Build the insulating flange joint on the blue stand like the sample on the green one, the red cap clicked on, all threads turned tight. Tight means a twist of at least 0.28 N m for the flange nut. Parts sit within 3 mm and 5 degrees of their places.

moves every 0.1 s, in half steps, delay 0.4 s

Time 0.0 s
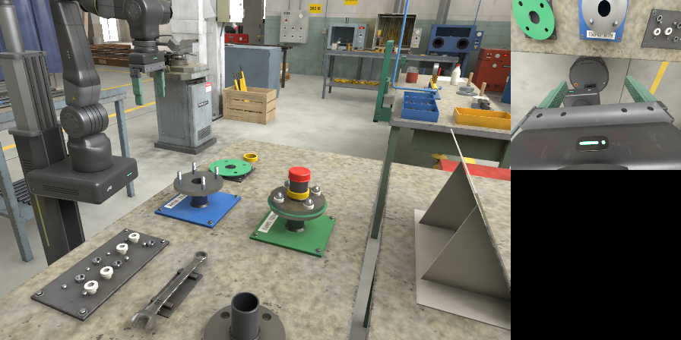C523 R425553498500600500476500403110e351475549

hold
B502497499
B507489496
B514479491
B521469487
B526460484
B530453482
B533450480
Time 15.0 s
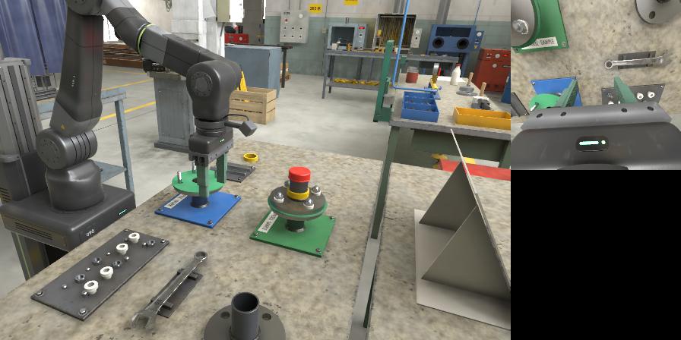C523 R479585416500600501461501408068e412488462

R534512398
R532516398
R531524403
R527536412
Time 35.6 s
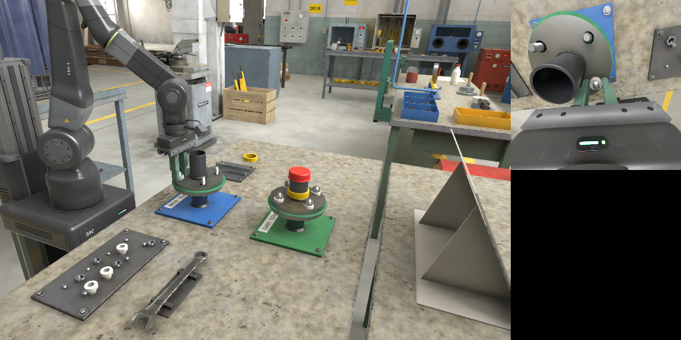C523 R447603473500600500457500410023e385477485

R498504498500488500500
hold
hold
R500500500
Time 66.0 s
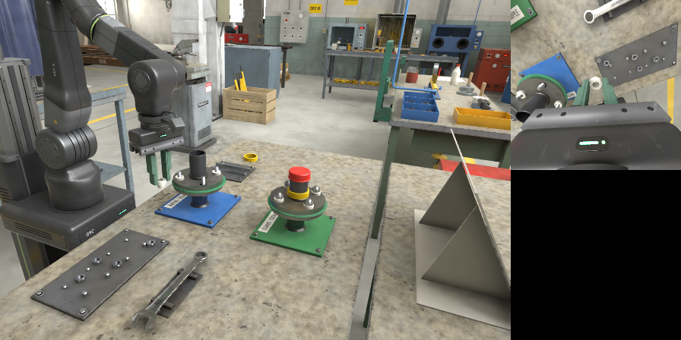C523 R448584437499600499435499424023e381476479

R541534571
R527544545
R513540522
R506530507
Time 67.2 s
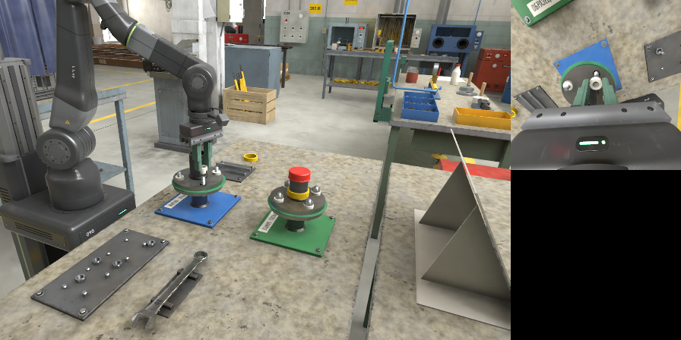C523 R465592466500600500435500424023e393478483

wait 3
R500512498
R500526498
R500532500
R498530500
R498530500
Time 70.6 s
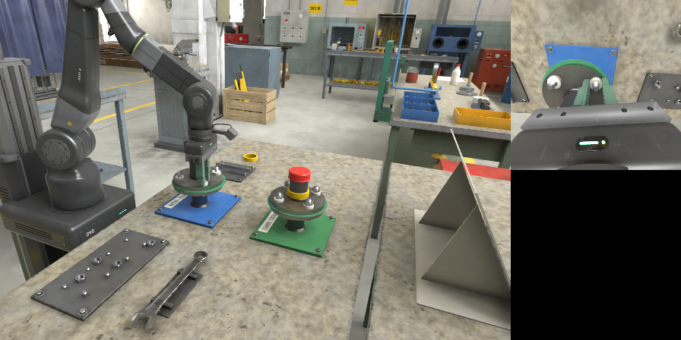C523 R465603466500600500474500403026e400481483

R496474499
R494454493
R488444474500508500500
R478444450500520500500
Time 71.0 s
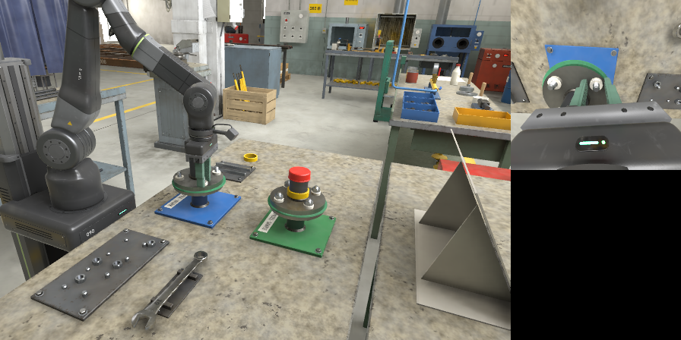C523 R465603466500600500474500403031e400481483

R461458427500530500500
R446476414500536500497
R437492412500542502500
R433506415498548502500
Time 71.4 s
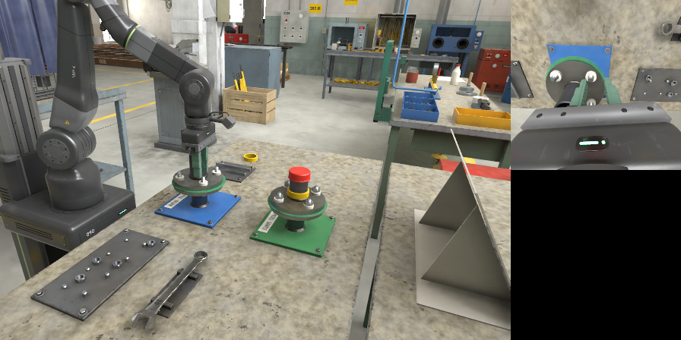C523 R463592460500600500467500406031e391478482

R429516416498550500500
R426520418498550500500
R426524418498552500500
R428528420498552500500
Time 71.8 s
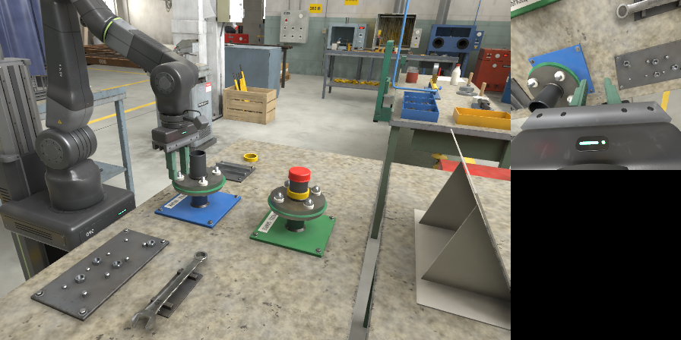C523 R449589441500600501439501421028e384477478

R430532419498550502500
R430536419498550502500
R432540419498546500500
R435544421500542500500
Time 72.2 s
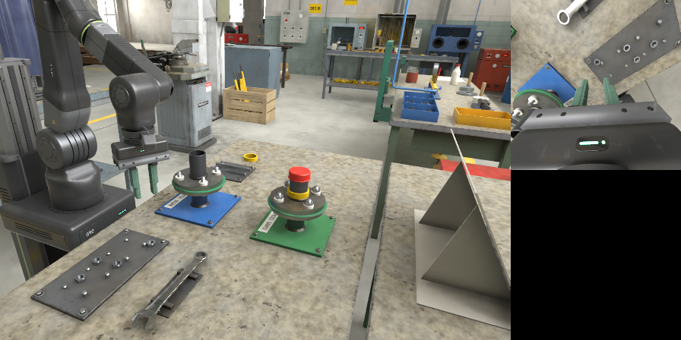C523 R433594423501600500413501450028e383477474

R440550424500536500500
R447558430498526500500
R459562448498514500500
R474558467
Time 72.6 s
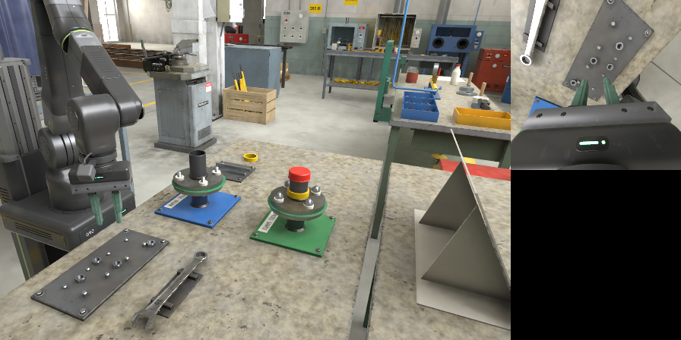C523 R418603406500600501401500483028e386479463

R488544484
R497530497
R500516502
R501508504
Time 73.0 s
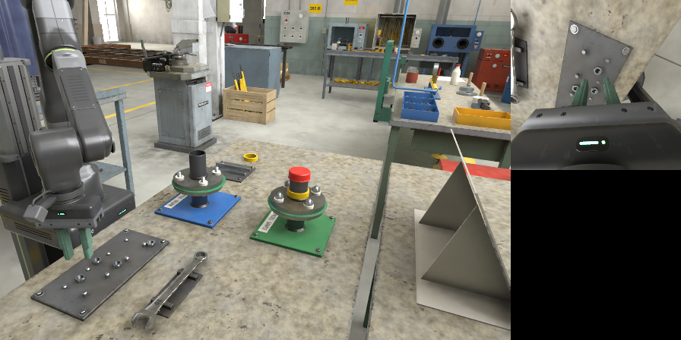C523 R409616394501600501400501496028e391484448

hold
R498502502
hold
hold
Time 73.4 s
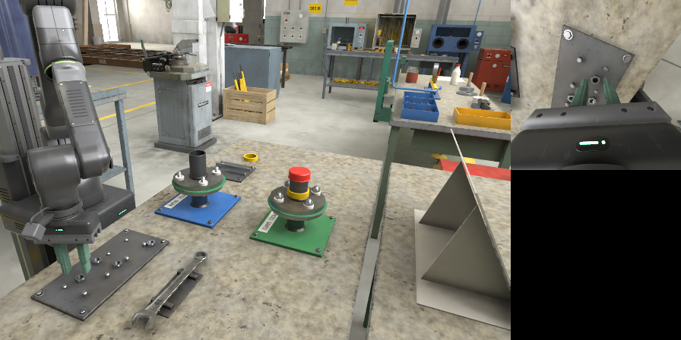C523 R409620393500600500400500495028e393486445

R500498502
hold
hold
R501498504
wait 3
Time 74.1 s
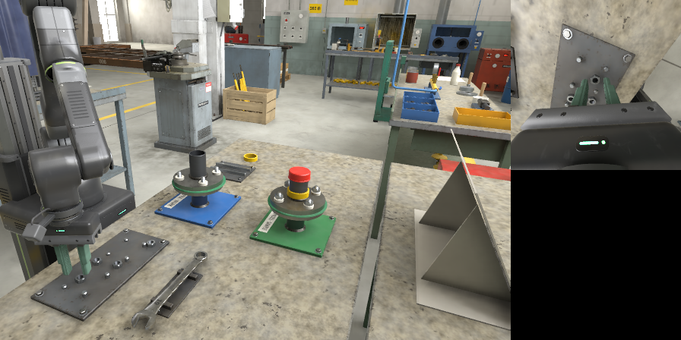C523 R409620393500600500400500495028e393486444

R500514502
R501530504
R500528502
R500514502
R498506502
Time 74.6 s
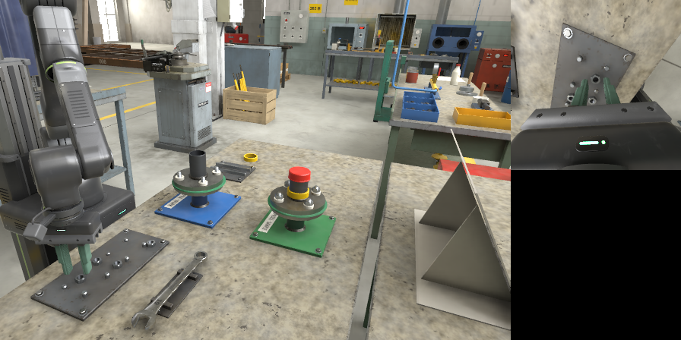C523 R409621394500600500400500495028e394487444

hold
hold
R500498502498500500472
hold
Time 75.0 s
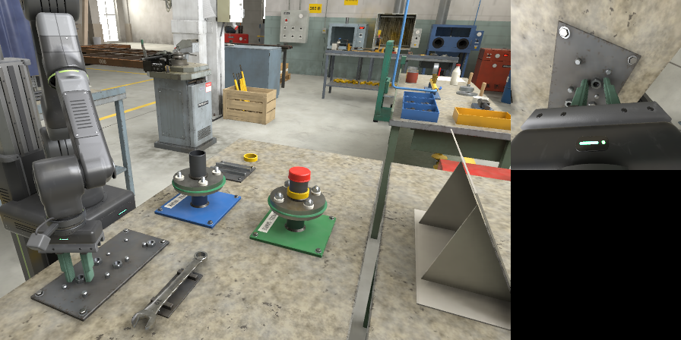C523 R409626394500600500400500495028e396489441

hold
hold
hold
hold
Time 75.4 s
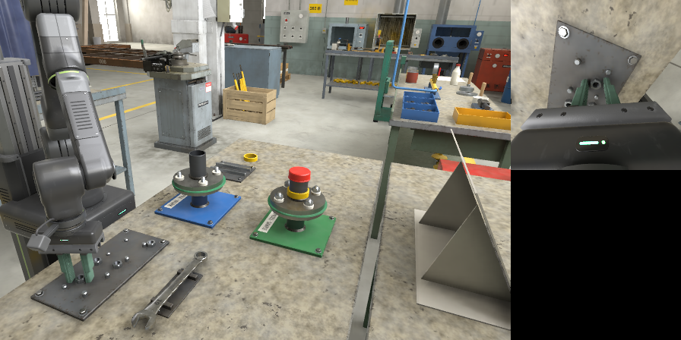C523 R409626394500600500400500495027e396489441

hold
hold
R498500500
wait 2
R498500502
hold
R498496502
R501474504500498500500
R505448511500490500500
R511434532500460500500
R520430551500430500500
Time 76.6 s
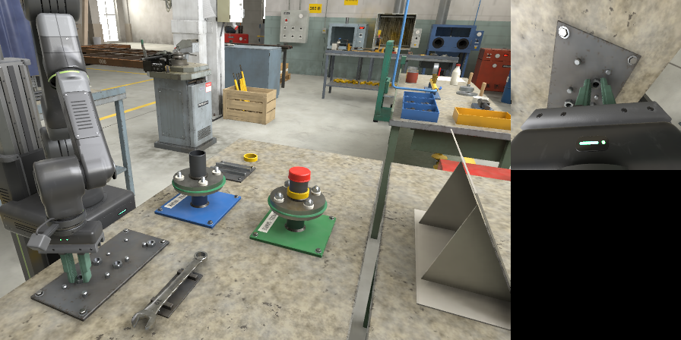C523 R409626394500600500400500495018e396488441

R526438560500414502500
R526450562500410502500
R526458560502410500500
R524464558502410500500
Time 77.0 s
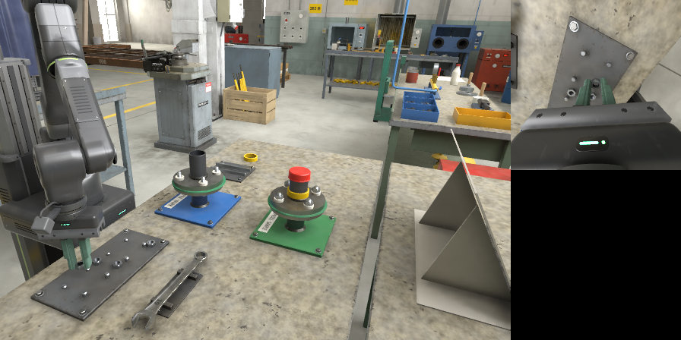C523 R411615398500600499403500474018e390482454

R523466556500410500500
R523468554500410500500
R523470554502410500500
R524472552502410500500
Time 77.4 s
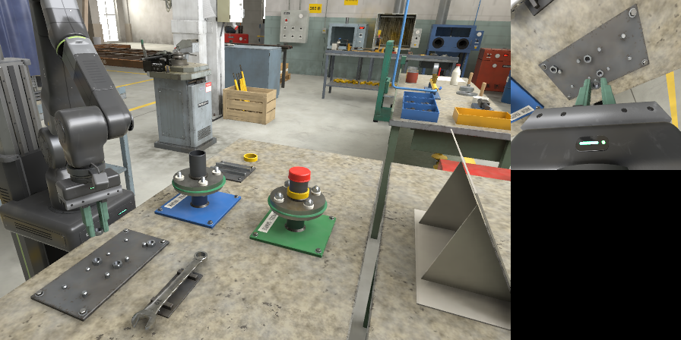C523 R417604411500600500442500419018e384478467

R524472552500410500500
R522472552500410500500
R522472552502410500500
R524474552502410500500
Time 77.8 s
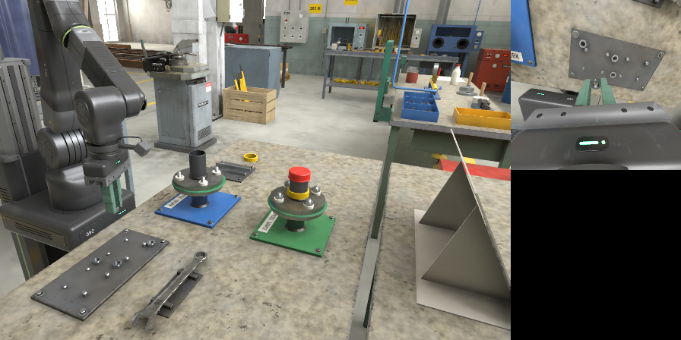C523 R422597423500600500508500400018e377476476

R525474554500410500500
R525474556500408500500
R527476557502408500500
R528480561502410500500
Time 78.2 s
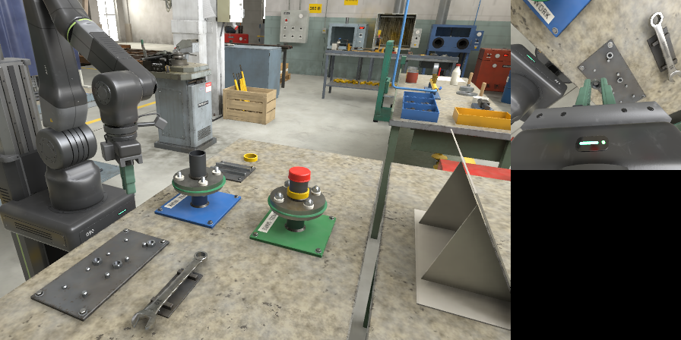C523 R428591435500600500570500428018e371475481

R530482567502410500500
R532486571502410500500
R538496577502412500500
R541510583502418500500
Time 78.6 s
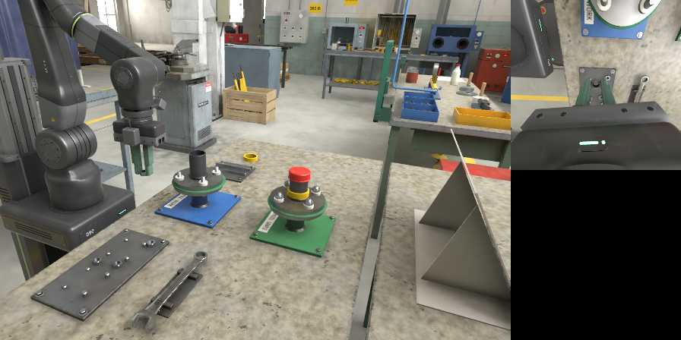C523 R434586447500600500600500491018e366475484

R535530574500448500500
R527546555502482498500
R515544529502498498500
R504534509
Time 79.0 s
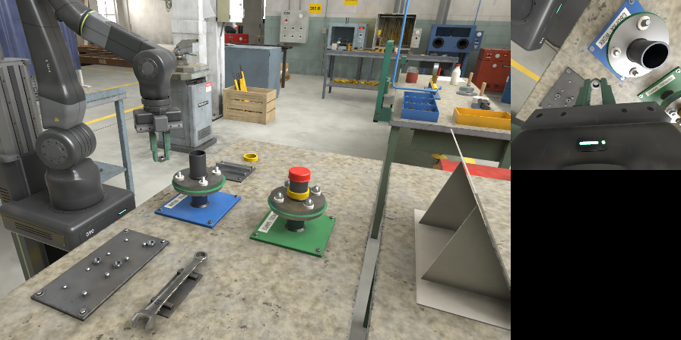C523 R442584464499600500583500556018e368475484

R500522502
R500514500
R500506498
hold
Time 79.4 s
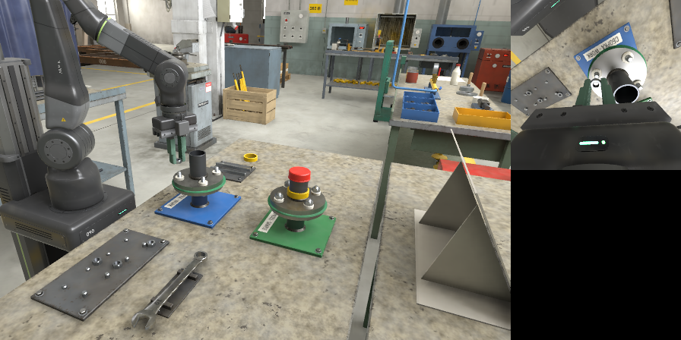C523 R447592474500600500573500568018e376475485

hold
hold
hold
hold
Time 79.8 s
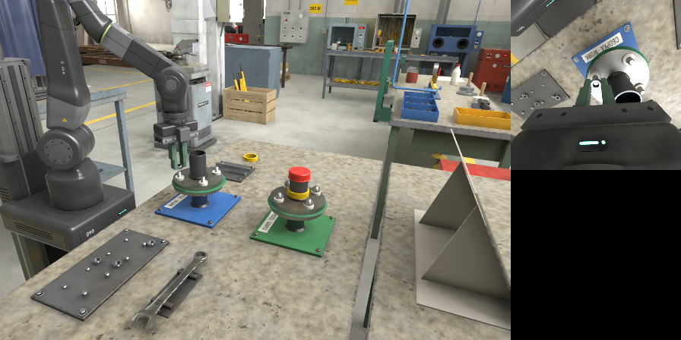C523 R447595474500600500573500568018e378476485

R500500498
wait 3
R498512500
R498522500
R500522500
R500518500
hold
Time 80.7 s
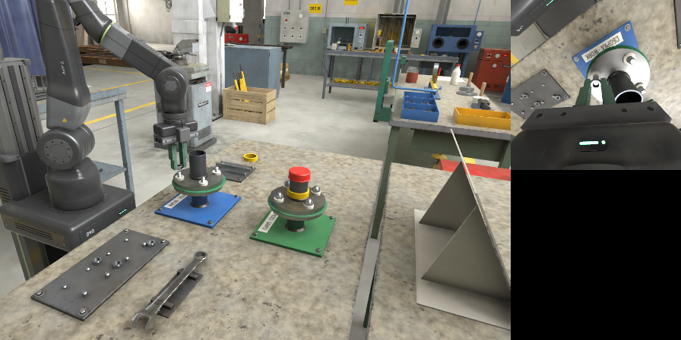C523 R447595474500600500573500568018e379476485

hold
R500504500500548500500
R500504500500596500500
R500504500500610500500
